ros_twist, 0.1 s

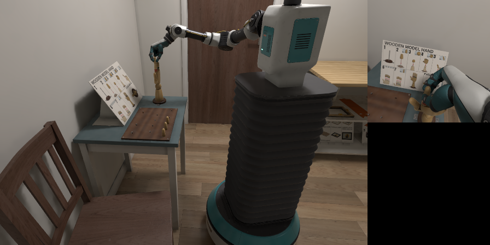R 524 -530 1019, 22 41 -88, 92 -40 5, 7, tips 16 34 123, 24 55 125, 6 57 125, -10 43 56, -22 42 51. Base. Camera 537 874 1366, -11 -86 -50, -99 14 -2

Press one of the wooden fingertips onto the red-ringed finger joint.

twist: {linear: {x: 0.000, y: 0.003, z: -0.008}, angular: {x: 0.00, y: 0.00, z: 0.00}}
gripper: {position: 0.000}
thumb: {thumb_x: 0.000, thumb_y: 0.000, thumb_z: 0.000}
index: {index_x: 0.000, index_y: 0.000, index_z: 0.000}
middle: {middle_x: 0.000, middle_y: 0.000, middle_z: 0.000}
ring: {ring_x: 0.000, ring_y: 0.000, ring_z: 0.000}
little: {little_x: 0.000, little_y: 0.000, little_z: 0.000}
cmd_vel: {linear: {x: 0.000, y: 0.000}, angular: {z: 0.00}}
